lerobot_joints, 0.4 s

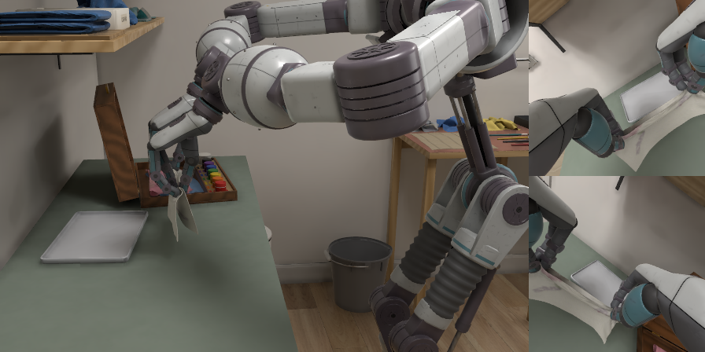R joints 105 38 -101 118 41 -73 85, 664 -25 172, 1 0 -100, 99 10 1, 0, tips 22 52 153, 30 70 153, 6 61 155. L joints 93 55 -87 123 39 -75 77, 651 162 172, 0 0 -100, -100 -2 0, 0, tips 21 -43 154, 28 -60 154, 6 -58 153. Torso joints 498. Base. Camera 591 1367 553, -10 -95 -29, -99 11 0
{"right_j1.pos": 105.3, "right_j2.pos": 38.3, "right_j3.pos": -101.1, "right_j4.pos": 118.0, "right_j5.pos": 41.5, "right_j6.pos": -72.6, "right_j7.pos": 84.7, "right_grip.pos": 0, "right_thumb_x.pos": 21.7, "right_thumb_y.pos": 52.1, "right_thumb_z.pos": 153.1, "right_index_x.pos": 30.0, "right_index_y.pos": 70.0, "right_index_z.pos": 153.2, "right_middle_x.pos": 5.5, "right_middle_y.pos": 60.9, "right_middle_z.pos": 154.7, "left_j1.pos": 92.8, "left_j2.pos": 54.5, "left_j3.pos": -87.0, "left_j4.pos": 123.4, "left_j5.pos": 39.0, "left_j6.pos": -75.0, "left_j7.pos": 76.7, "left_grip.pos": 0, "left_thumb_x.pos": 20.7, "left_thumb_y.pos": -42.6, "left_thumb_z.pos": 154.0, "left_index_x.pos": 27.7, "left_index_y.pos": -60.2, "left_index_z.pos": 153.8, "left_middle_x.pos": 6.0, "left_middle_y.pos": -57.8, "left_middle_z.pos": 153.0, "t1.pos": 497.6, "forward.pos": 0.0, "left.pos": 0.0, "turn_left.pos": 0.0}

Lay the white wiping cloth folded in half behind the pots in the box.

{"right_j1.pos": 106.5, "right_j2.pos": 50.8, "right_j3.pos": -102.3, "right_j4.pos": 123.7, "right_j5.pos": 42.6, "right_j6.pos": -66.9, "right_j7.pos": 77.6, "right_grip.pos": 0, "right_thumb_x.pos": 24.6, "right_thumb_y.pos": 77.9, "right_thumb_z.pos": 141.9, "right_index_x.pos": 28.9, "right_index_y.pos": 57.7, "right_index_z.pos": 147.9, "right_middle_x.pos": 6.7, "right_middle_y.pos": 51.5, "right_middle_z.pos": 149.8, "left_j1.pos": 92.9, "left_j2.pos": 43.3, "left_j3.pos": -87.3, "left_j4.pos": 125.1, "left_j5.pos": 37.4, "left_j6.pos": -86.6, "left_j7.pos": 85.9, "left_grip.pos": 0, "left_thumb_x.pos": 24.7, "left_thumb_y.pos": -73.0, "left_thumb_z.pos": 142.9, "left_index_x.pos": 28.7, "left_index_y.pos": -46.0, "left_index_z.pos": 147.3, "left_middle_x.pos": 6.6, "left_middle_y.pos": -52.3, "left_middle_z.pos": 149.8, "t1.pos": 498.2, "forward.pos": 0.0, "left.pos": 0.0, "turn_left.pos": 0.0}
